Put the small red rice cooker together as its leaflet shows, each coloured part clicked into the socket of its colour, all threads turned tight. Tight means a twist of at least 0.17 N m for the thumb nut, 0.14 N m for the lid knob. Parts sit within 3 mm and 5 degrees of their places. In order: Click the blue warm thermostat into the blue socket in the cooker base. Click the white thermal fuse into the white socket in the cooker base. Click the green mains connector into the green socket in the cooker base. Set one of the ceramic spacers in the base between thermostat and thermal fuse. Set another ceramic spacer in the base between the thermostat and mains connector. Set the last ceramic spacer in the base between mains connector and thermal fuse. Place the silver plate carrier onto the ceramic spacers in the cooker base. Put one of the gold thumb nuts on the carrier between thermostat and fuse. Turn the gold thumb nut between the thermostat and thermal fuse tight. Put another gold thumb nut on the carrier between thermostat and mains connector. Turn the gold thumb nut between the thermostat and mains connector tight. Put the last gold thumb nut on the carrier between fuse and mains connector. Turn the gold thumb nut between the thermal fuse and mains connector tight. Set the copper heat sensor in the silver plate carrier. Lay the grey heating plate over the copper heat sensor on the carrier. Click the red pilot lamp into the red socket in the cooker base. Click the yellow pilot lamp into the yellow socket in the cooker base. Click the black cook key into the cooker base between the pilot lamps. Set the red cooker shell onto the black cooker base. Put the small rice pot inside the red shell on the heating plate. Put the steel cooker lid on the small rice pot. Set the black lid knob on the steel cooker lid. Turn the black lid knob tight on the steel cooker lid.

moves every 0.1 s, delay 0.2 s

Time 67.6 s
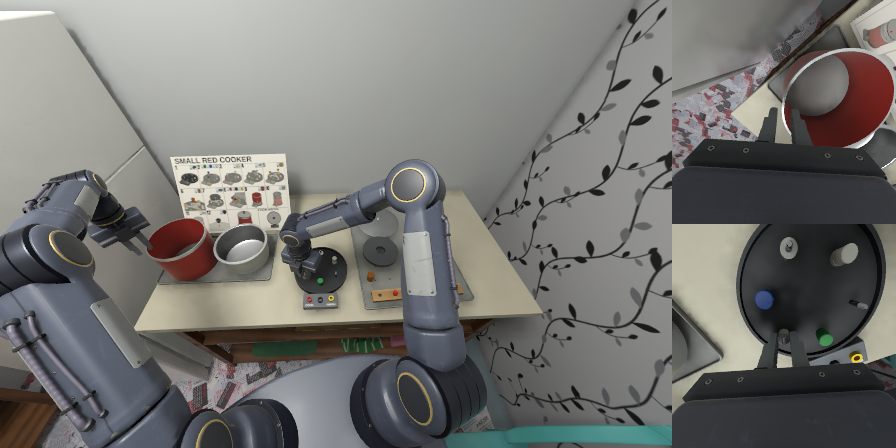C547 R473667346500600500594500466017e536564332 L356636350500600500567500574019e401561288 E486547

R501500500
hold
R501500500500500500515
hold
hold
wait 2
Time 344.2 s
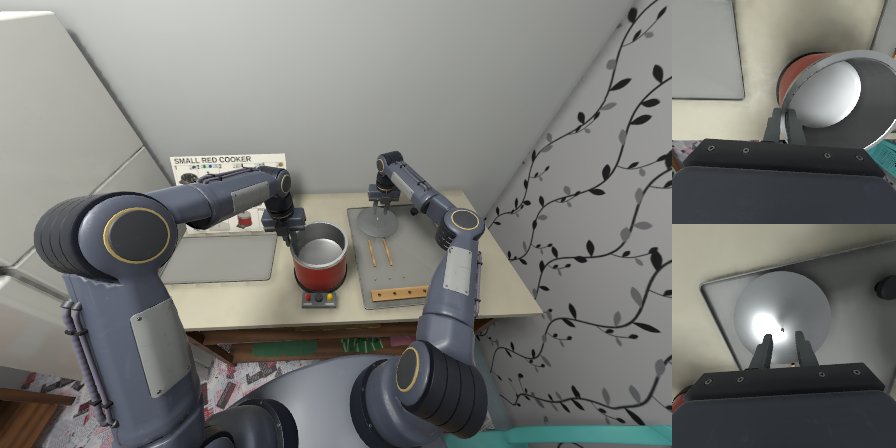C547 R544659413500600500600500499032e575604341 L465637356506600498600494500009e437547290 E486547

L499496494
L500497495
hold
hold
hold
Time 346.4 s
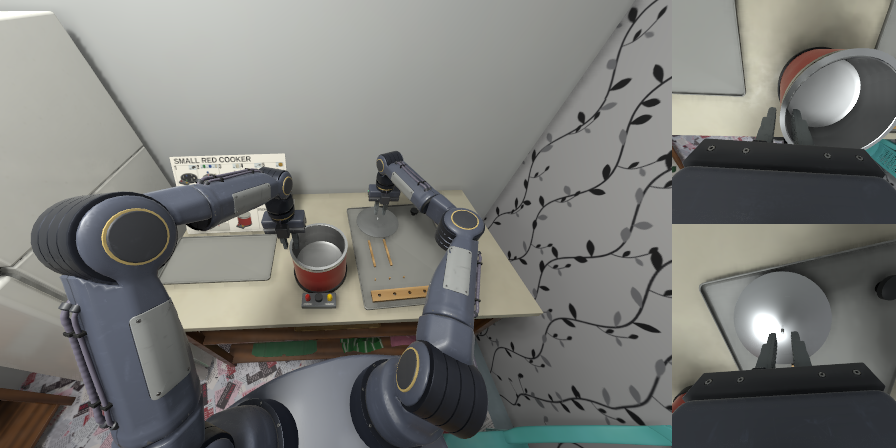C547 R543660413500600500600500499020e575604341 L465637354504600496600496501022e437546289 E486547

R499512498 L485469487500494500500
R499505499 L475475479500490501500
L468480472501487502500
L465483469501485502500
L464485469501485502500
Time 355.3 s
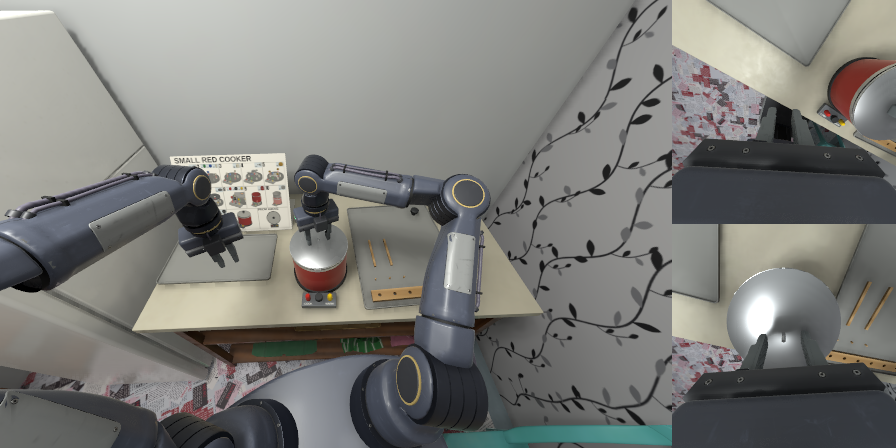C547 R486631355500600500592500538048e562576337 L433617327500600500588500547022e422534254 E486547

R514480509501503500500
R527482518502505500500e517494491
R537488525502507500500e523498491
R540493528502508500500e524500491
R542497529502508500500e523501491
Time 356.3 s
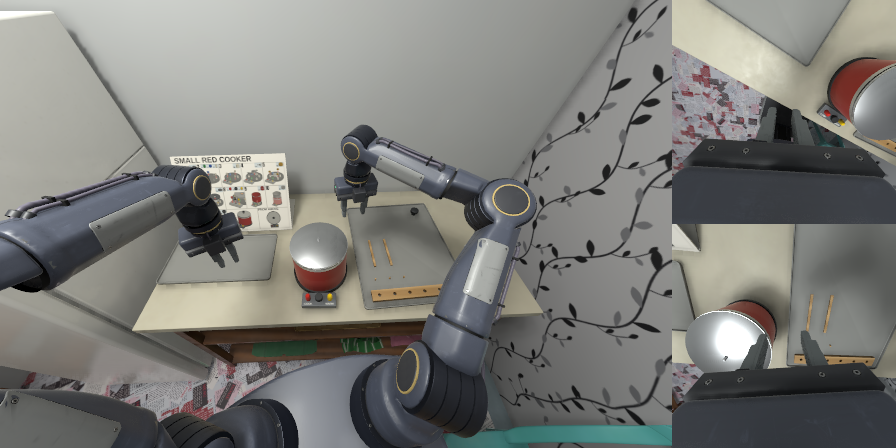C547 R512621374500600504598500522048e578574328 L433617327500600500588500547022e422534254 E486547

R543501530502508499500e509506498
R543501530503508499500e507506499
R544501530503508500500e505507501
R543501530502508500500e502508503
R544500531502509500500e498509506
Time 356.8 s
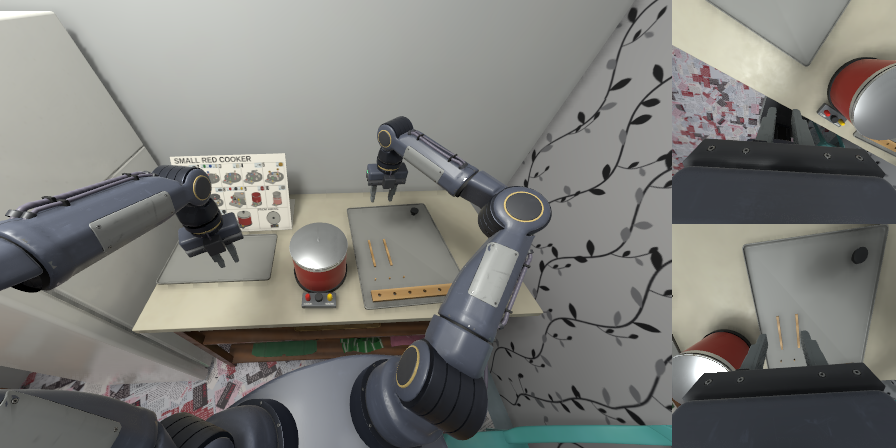C547 R539622393501600508600499505048e585576326 L433617327500600500588500547022e422534254 E486547

R543500530503509500500e496510508
R542503529503508499500
R541505529502508499500
R536511527502507500500
R532517523502506500500
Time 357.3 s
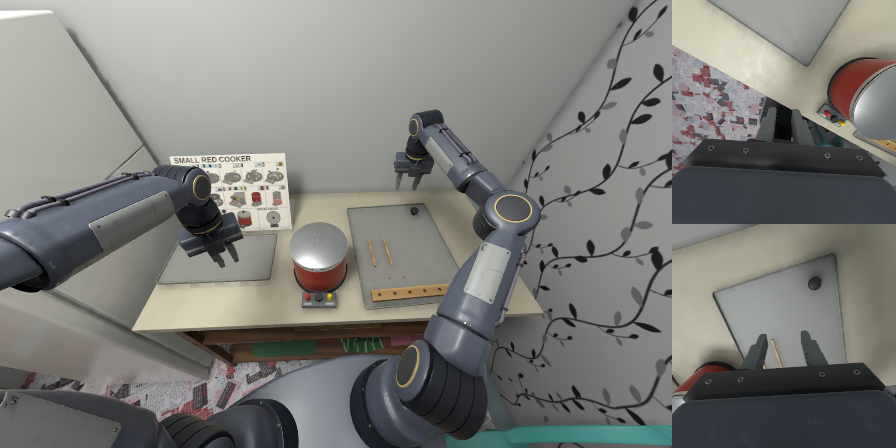C547 R563623410502599511599500489048e584581329 L433617327500600500588500547022e422534254 E486547

R528523520502505499500
R523527516502505499500
R517531512502504500500
R512533509
R509533507501501500500
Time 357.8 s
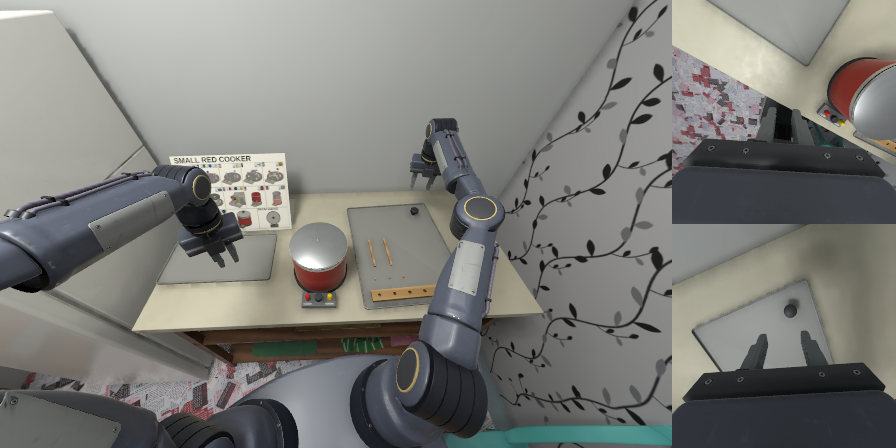C547 R579632421503599513598500479048e577590337 L433617327500600500588500547022e422534253 E486547

R505532504501502499500
R503531501
R502528500e505518502
R500522500
R500516499
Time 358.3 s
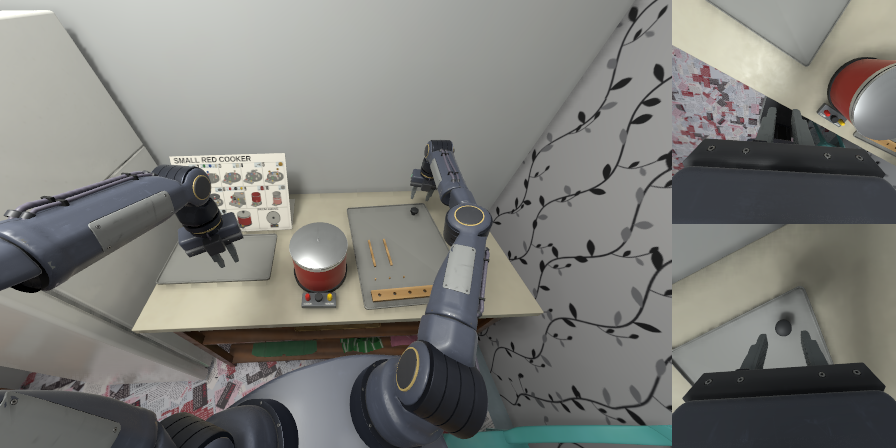C547 R585651426504599514597500474048e577600339 L433617327500600500588500547022e422534253 E486547

R500509499
R499504499
hold
R499499498
hold
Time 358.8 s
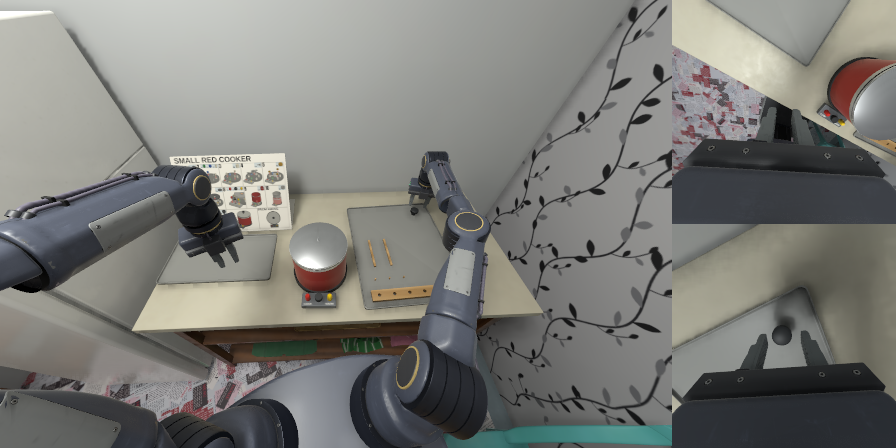C547 R585661426504599515597500474048e579605339 L433617327500600500588500547022e422534253 E486547

hold
hold
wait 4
R498504498
R496510497
R497513497
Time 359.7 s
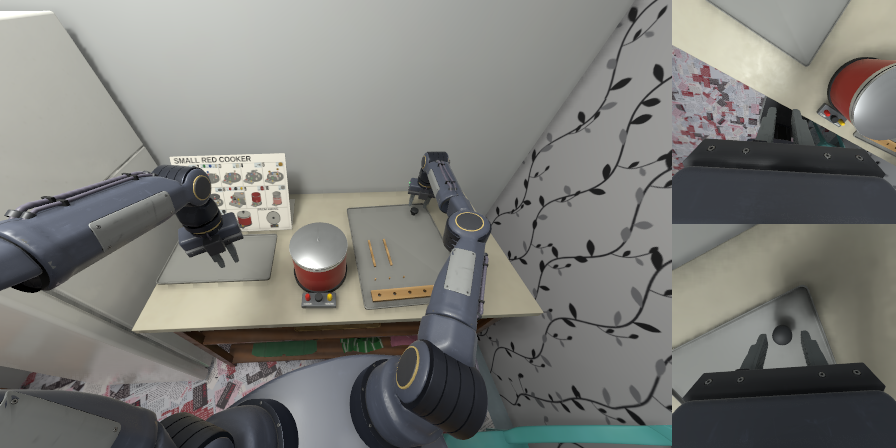C547 R585661426504599515597500474048e579605339 L433617327500600500588500547022e422534253 E486547

R498513498
R499512499
R499510499
R500505499
hold
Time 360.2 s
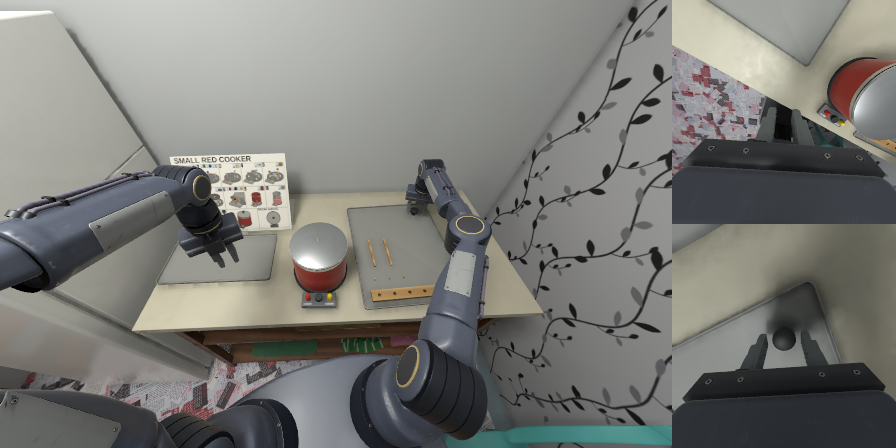C547 R584668426504599514597500474048e581607338 L433617327500600500588500547022e422534253 E486547

hold
R499499498
hold
hold
R500499499500500500460
R499499499500500500460
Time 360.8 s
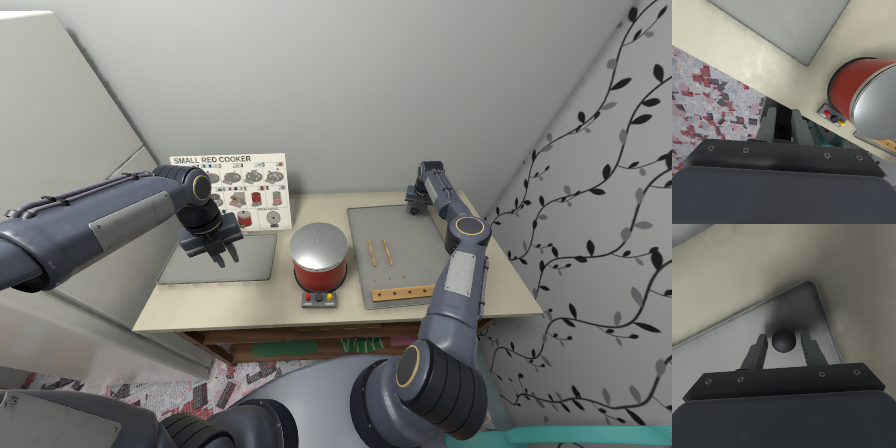C547 R584670425504599514597500474048e581608338 L433617327500600500588500547022e422534253 E486547

R499499499500500500460
hold
hold
R499498499500500500467
hold
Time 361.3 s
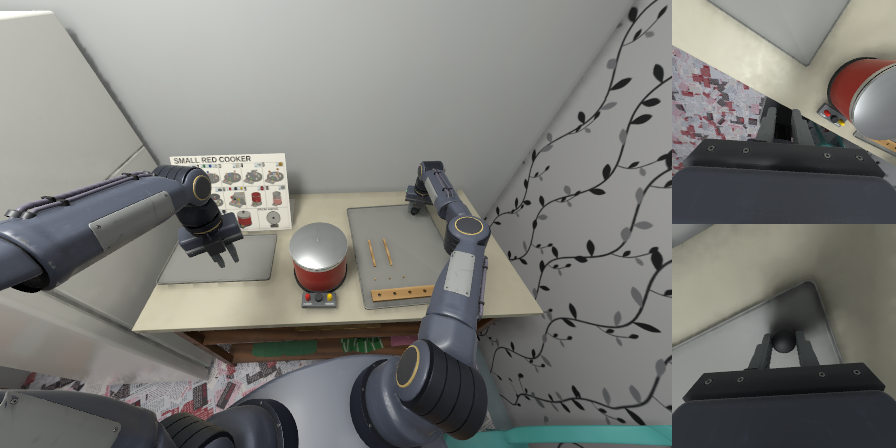C547 R584670426504599514597500474034e580608339 L433617327500600500588500547022e422534253 E486547

R499493499
R499487498
R497480496
R493475494500498500500
R485471488500496500500
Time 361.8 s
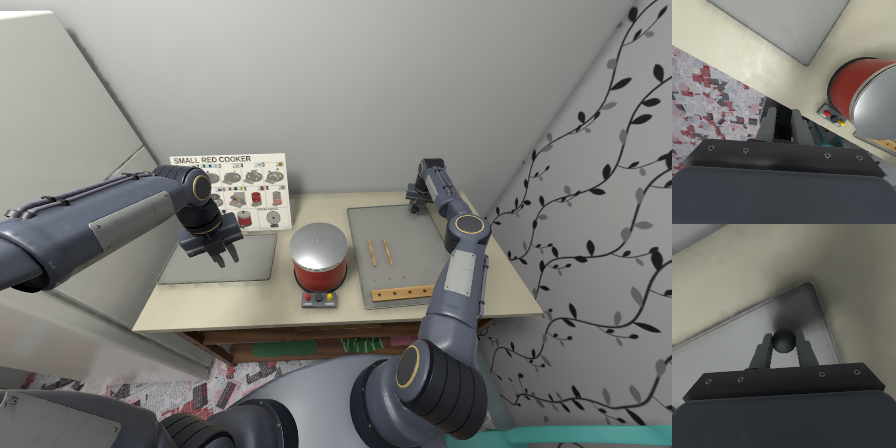C547 R584666425504599514597500474032e580607339 L433617327500600500588500547022e422534253 E486547

R477470482500495500500e517481486
R470471477500493500500
R466474475500492501500
R463478473500491501500
R461480472500491500500e507484490
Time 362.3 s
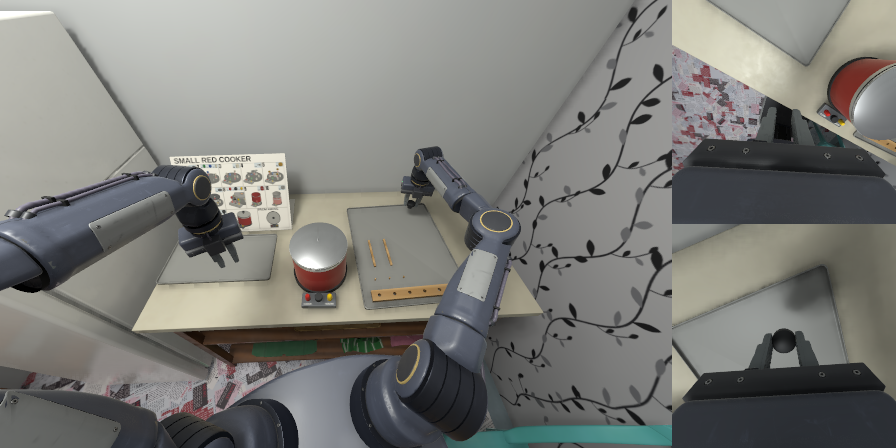C547 R573652417503599515599500483032e587597333 L433617327500600500588500547022e422534254 E486547

R461481471499491500500
R459481471499490501500
R460481471500490501500
R460481470500491500500e498487496
R460481470499491500500e495489498
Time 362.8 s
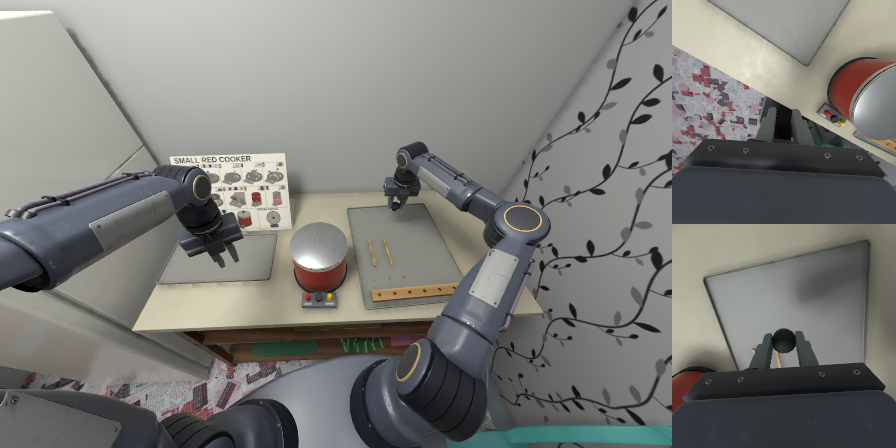C547 R552641403500599515600500501032e591586326 L433617327500600500588500547022e422534254 E486547

R460482471499490500500e493489499
R459482471500490500500e491488500
R460482471500491500500e490489501
R459481470500491501500e488489503
R460481470500490501500e486490504
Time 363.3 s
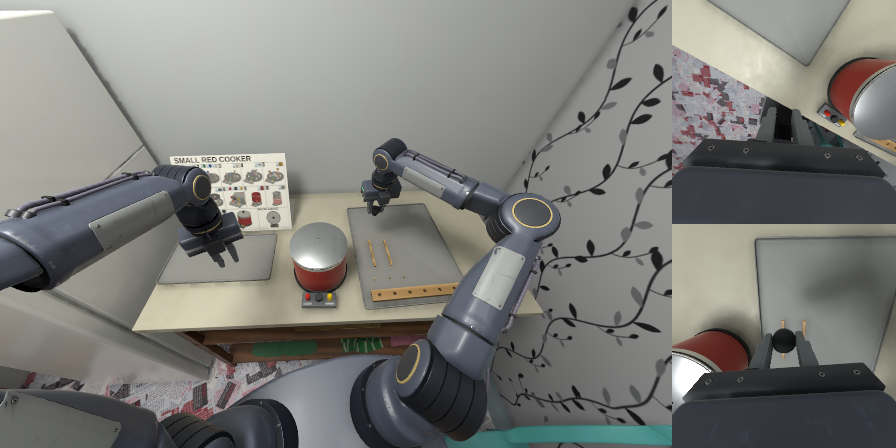C547 R530632387498599515598499519032e589579324 L433617327500600500588500547022e422534254 E486547

R460481471500490500500e484490505
R461482471499491500500e481491506
R461483472499491500500e480492507
R461484472500491500500e479493507
R463485473500491500500e479493507
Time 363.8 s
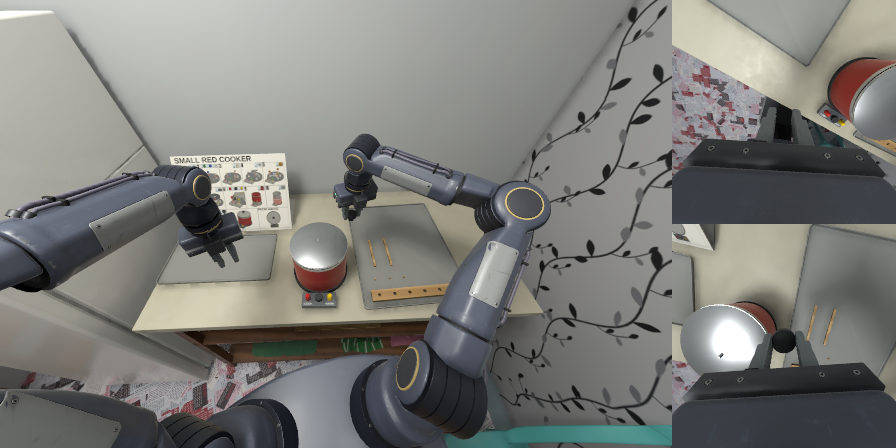C547 R509622372495599514593500536032e581573326 L433617327500600500588500547022e422534254 E486547

R465488473500491501500e479494507
R467492475500492501500e479497507
R471497478500493500500e479499508
R480505485500496500500e486502507
R489510491500498500500
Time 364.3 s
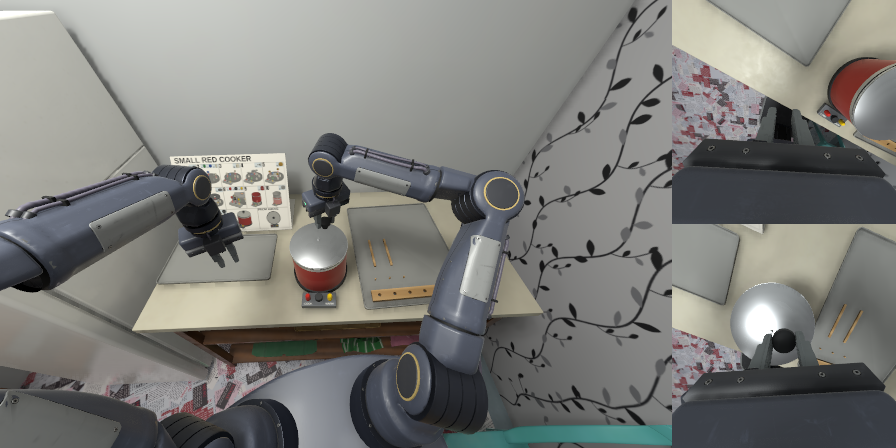C547 R489616358492599513586500550032e570569330 L433617327500600500588500547022e422534254 E486547

R497508496
hold
hold
hold
hold
hold
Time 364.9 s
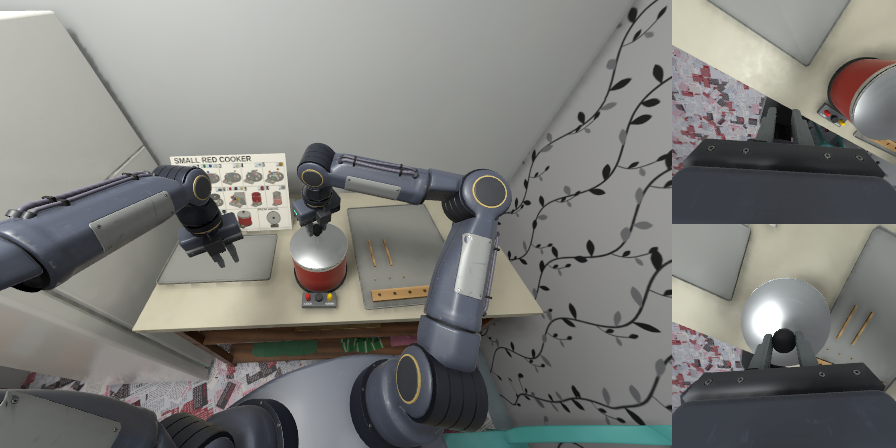C547 R485619355492599513585500553032e566570332 L433617327500600500588500547022e422534254 E486547

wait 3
R500500499
R501502500
R501504500
R501505500
R501504499
R501504499
R501504500
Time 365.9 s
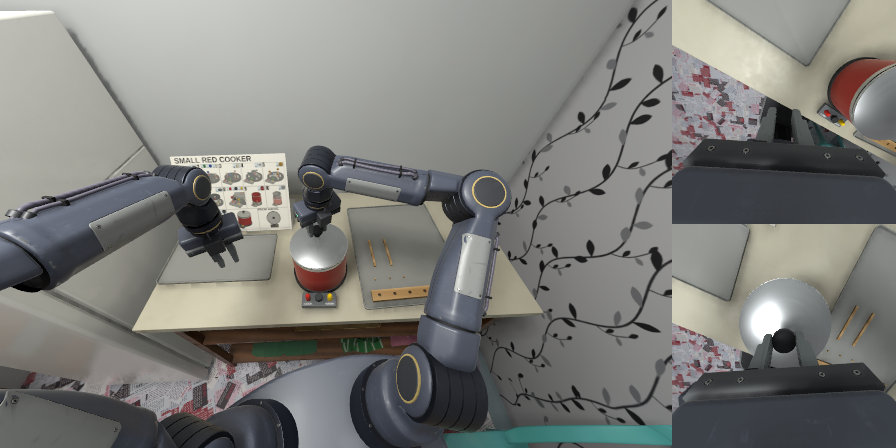C547 R485621355492599513585500553032e566571332 L433617327500600500588500547022e422534254 E486547

R501505500
R500504500
R500504499
R500504499
R500504499
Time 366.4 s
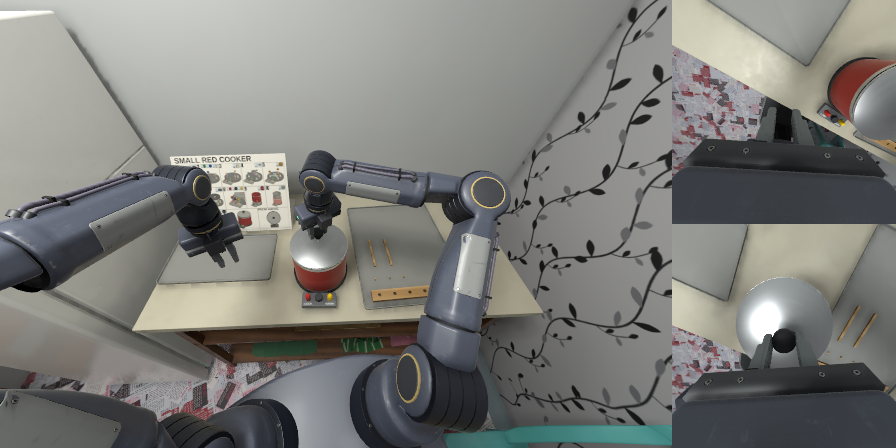C547 R486624355492599513585500553032e567571333 L433617327500600500588500547022e422534254 E486547

R500504499
R501504499
R501503499
hold
hold
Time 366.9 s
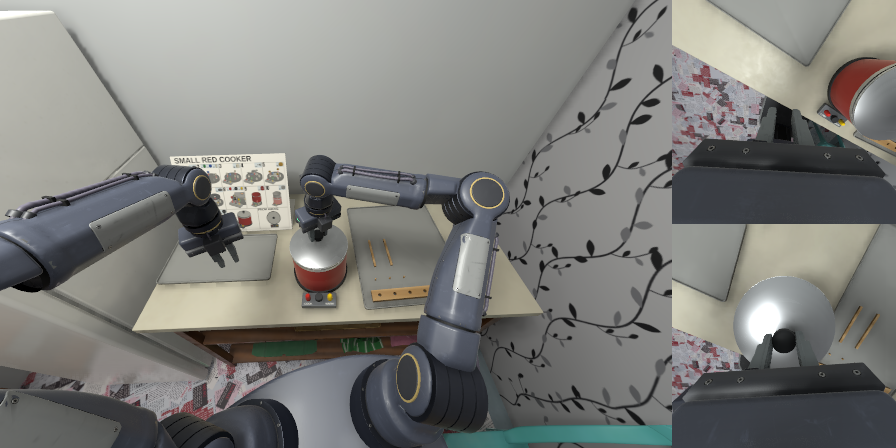C547 R486626355492599513585500553032e567572333 L433617327500600500588500547022e422534254 E486547

R500500499500499500510
hold
hold
hold
R500499499499500500500
R500499499494500497500e491507507
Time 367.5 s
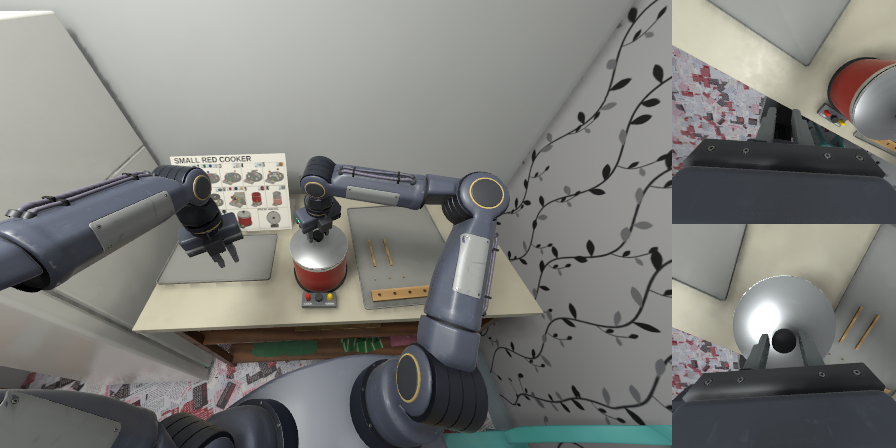C547 R486627355492599513585500553042e567572333 L433617327500600500588500547022e422534254 E486547

R501500498488498492500
R500500498491481493500
R500499498497461497500e493513509
R501499499500452499500
R501500500500449500500
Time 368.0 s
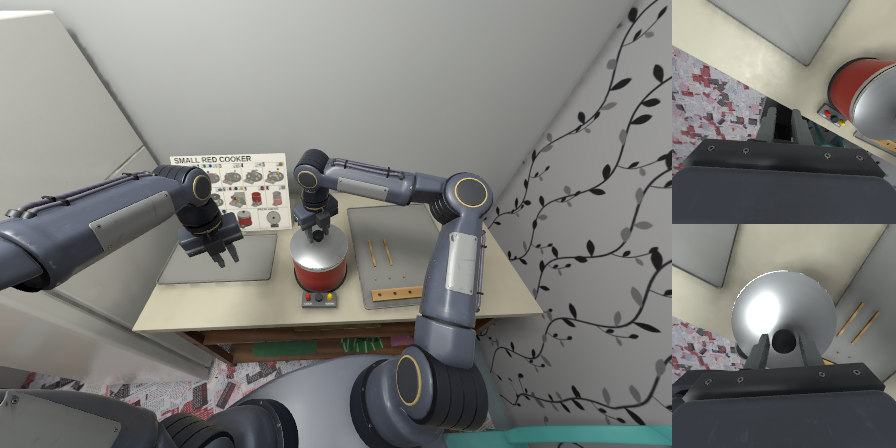C547 R486627355499600501582500558042e562575336 L433617327500600500588500547022e422534254 E486547

R500500499500449500500e499503501
R500499499501449500500
R500499499501448500500e499499500
R500499499500448500500
R500499499500449500500
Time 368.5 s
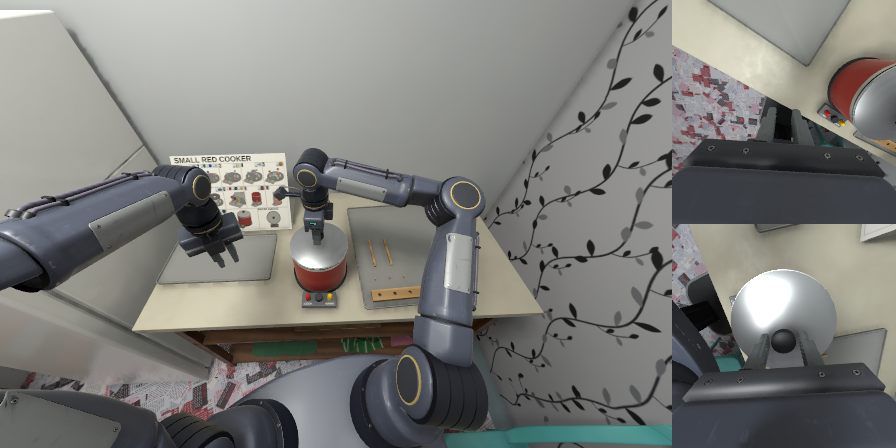C547 R486627355500600500494500600042e561579338 L433617327500600500588500547022e422534254 E486547

R501500499500449500500e500499499
R501500499500449500500
R500499499500448500500e500497499
R500499499500449500500
R500499499501449500500
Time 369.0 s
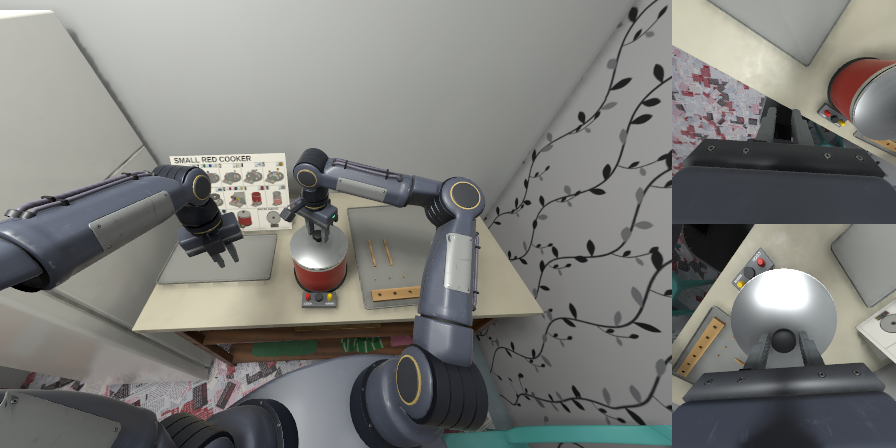C547 R486627355500600500414500551042e561580339 L433617327500600500588500547022e422534254 E486547

R500500499500450500500e500499499
R500499499500449500500
R500499499500448500500
R501500499500450500500e500513506
R501500499500468500500
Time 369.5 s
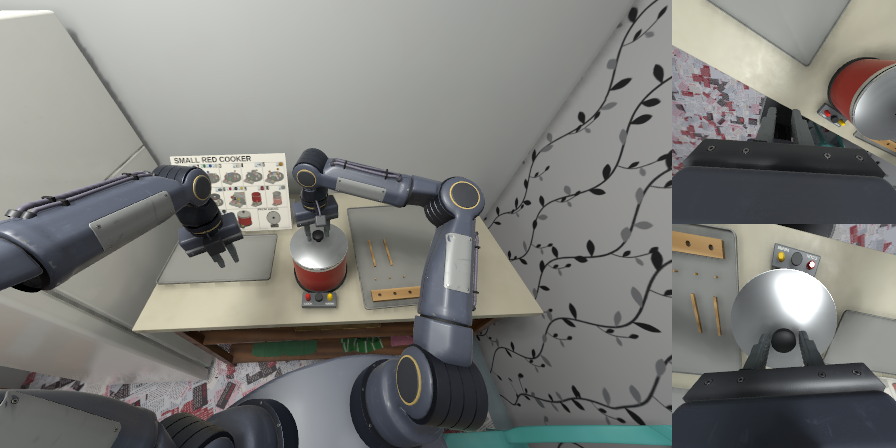C547 R486627355500600500409500459042e561579339 L433617327500600500588500547022e422534254 E486547

R500499499500489500500
hold
hold
R501500499500500500487
hold
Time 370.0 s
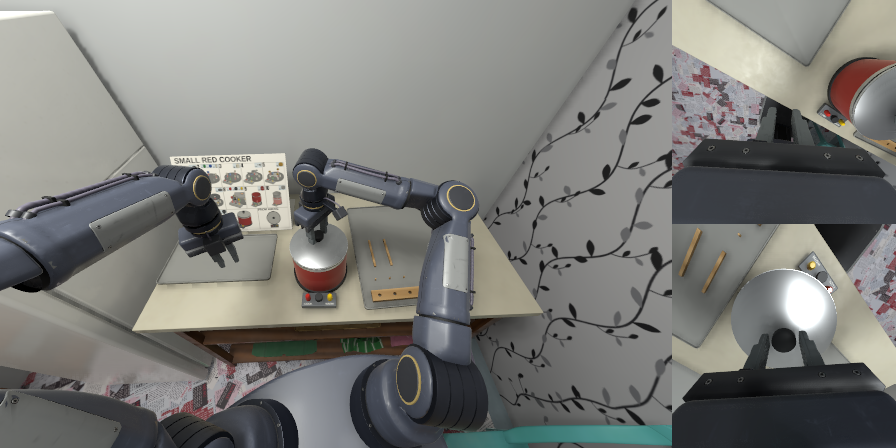C547 R486627355500600500439500421042e561583340 L433617327500600500588500547022e422534254 E486547

hold
R500499499
R500499499500503500500
R500500499500520501494
R500500499500540500500e501492496
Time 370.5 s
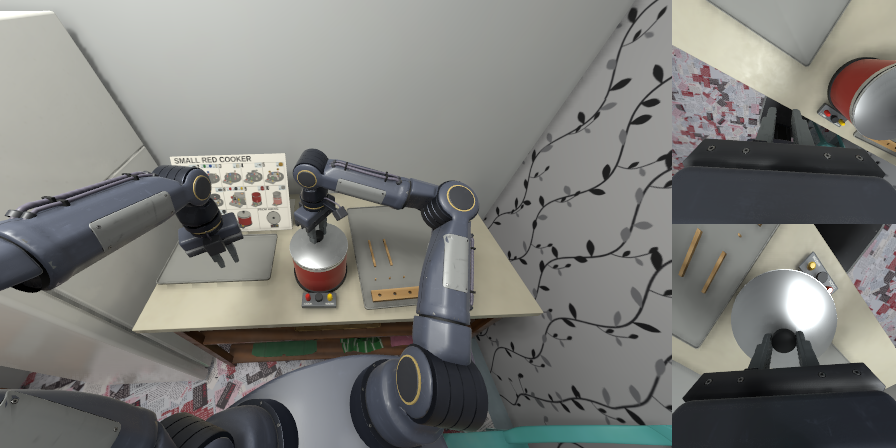C547 R486627355500600500438500421033e561583340 L433617327500600500588500547022e422534254 E486547

R500501499500551500500
R500501499500554500500e501489495
R500501499500553500500
R500501499500554500500e500488494
R500501499501552500500
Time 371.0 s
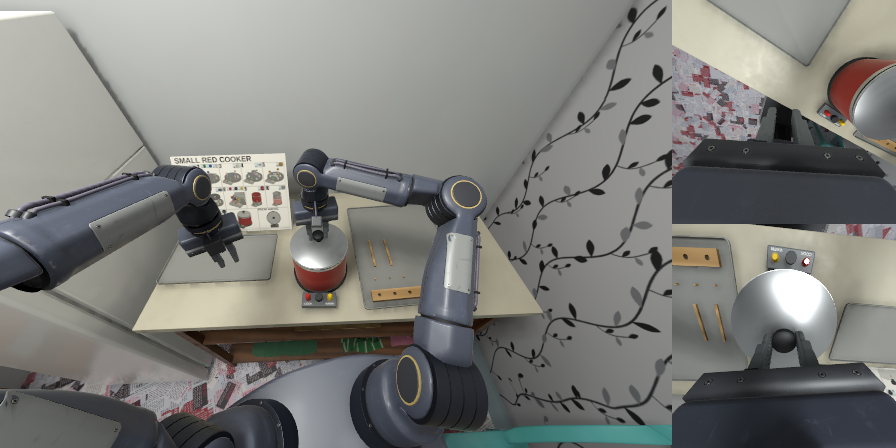C547 R486627355500600500401500490033e561578338 L433617327500600500588500547022e422534254 E486547

R500501499500552500500
R500501499500539500500e499492495
R500501499500526500500
R500500499500519500500
R500500499500518500500
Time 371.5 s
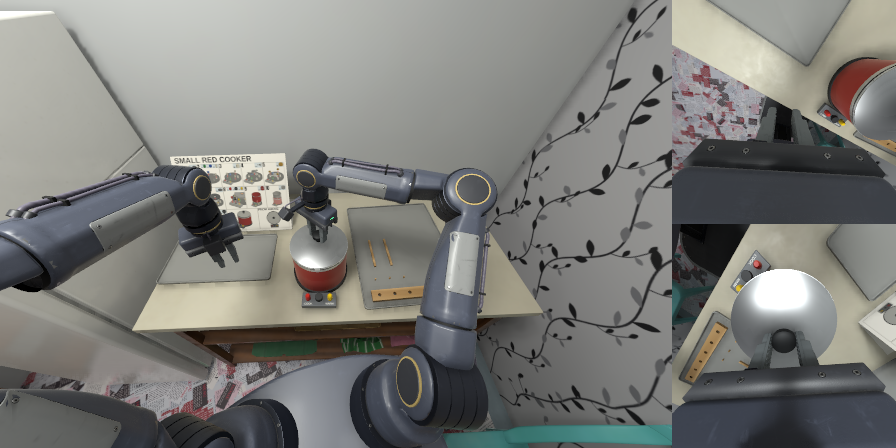C547 R486627355500600500424500565033e561571334 L433617327500600500588500547022e422534254 E486547

R500500499500517500500
R500500499500519500500
R500501499500530500500e499495497
R500501499500544500500
R500501499500551500500e497489493
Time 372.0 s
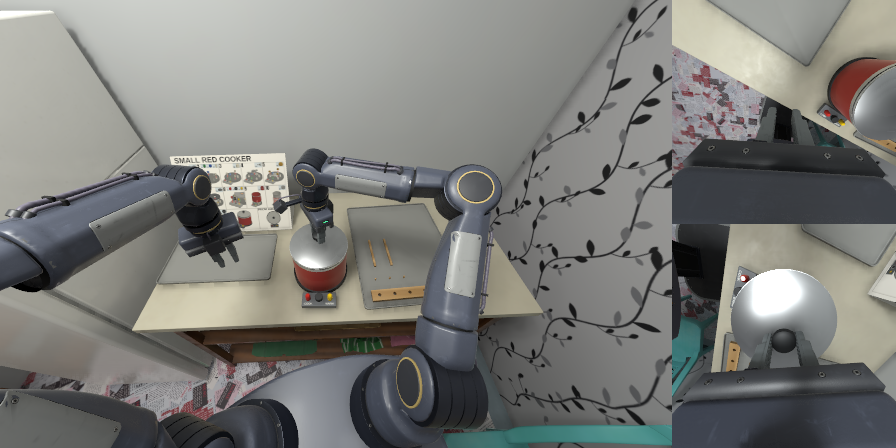C547 R486627355500600500457500590033e561568332 L433617327500600500588500547022e422534254 E486547

R500501499500553500500
R500501499500553500500
R500501499500553500500e495489492
R500501499500553500500
R500501499500551500500
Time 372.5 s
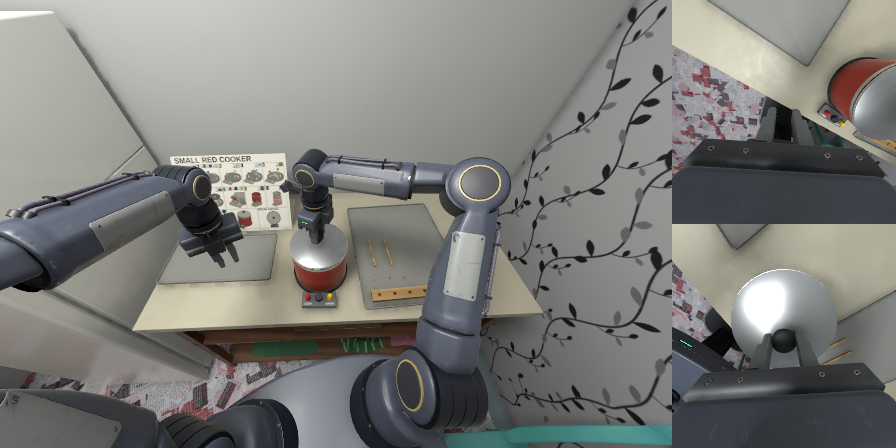C547 R486627355500600500549500587033e559561328 L433617328500600500588500547022e422534254 E486547

R500501499500540500500e496493495
R500501499500525500500
R500500499500519500500
R500500499500518500500
R500500499500517500500
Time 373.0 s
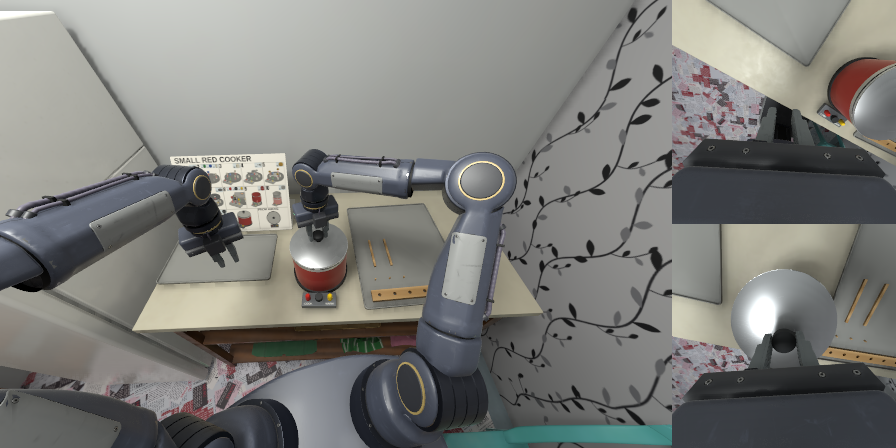C547 R486627355500600500595500532033e557556324 L433617328500600500588500547022e422534254 E486547

R500500499500519500500
R500501499500531500500e497496497
R500501499500543500500
R500501499500537500500
R500501499500526500500
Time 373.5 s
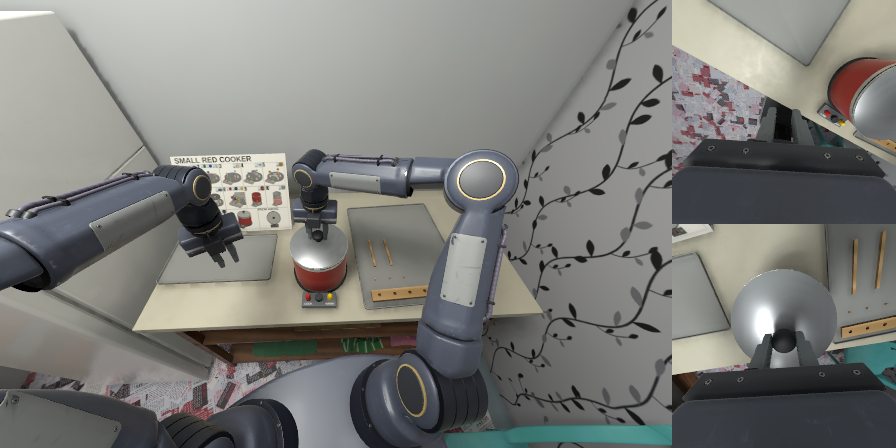C547 R486627355500600500599500486033e555554322 L433617327500600500588500547022e422534254 E486547

R501501499500519500500
R500501499500518500500
R500501499500517500500
R500501499500519500500e499500500
R501501499500531500500
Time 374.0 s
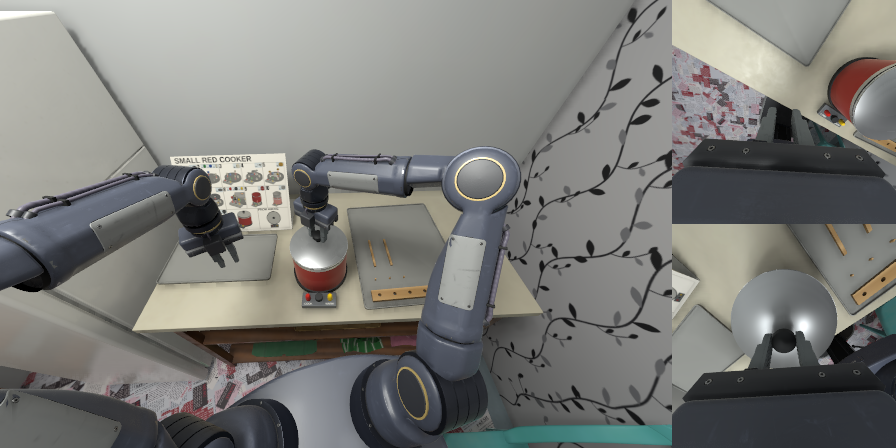C547 R486627355500600500582500443033e553551319 L433617328500600500588500547022e422534254 E486547

R501501499500542500500
R500500499500532500500
hold
hold
R501500499500500500500
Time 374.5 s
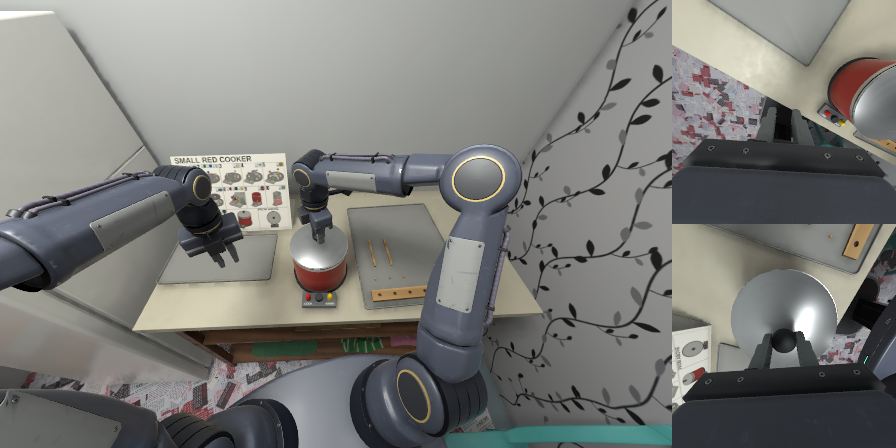C547 R486627355500600500542500409033e551549317 L433617328500600500588500547022e422534254 E486547

R501500499500500500510
R501500499500500500509
hold
hold
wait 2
R500500499500497500500
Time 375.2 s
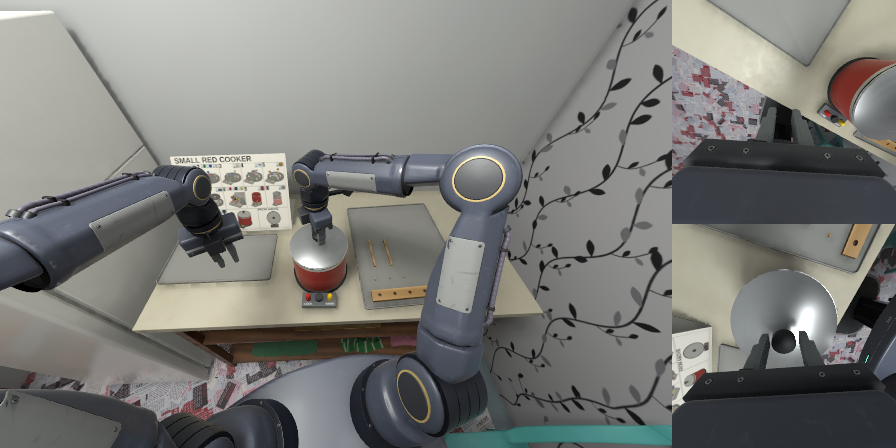C547 R486627355500600500542500409042e551549317 L433617327500600500588500547022e422534254 E486547

R500500499500479500500
R500499499500459500500e506509509
R500499499500449500500
R500499500500447500500
R500499499500445500500
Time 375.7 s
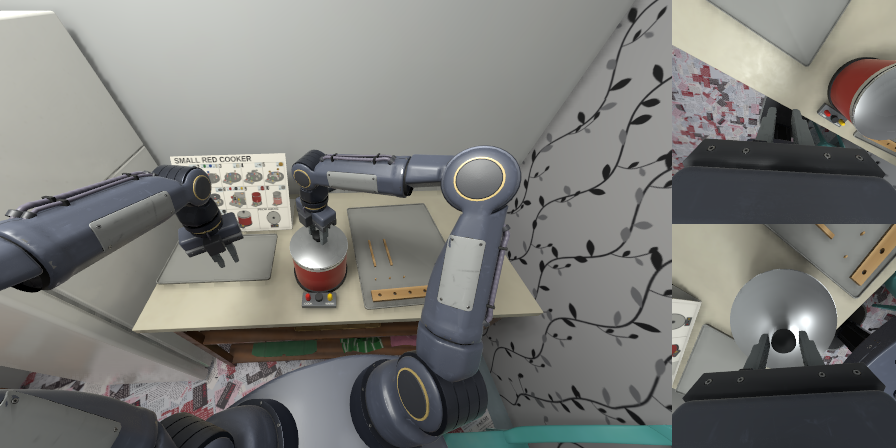C547 R486627355500600500575500434042e552550318 L433617327500600500588500547022e422534254 E486547

R500499499500446500500e508512511
R501500499500446500500
R501500499500447500500
R500499499500446500500e506512510
R500499499500446500500
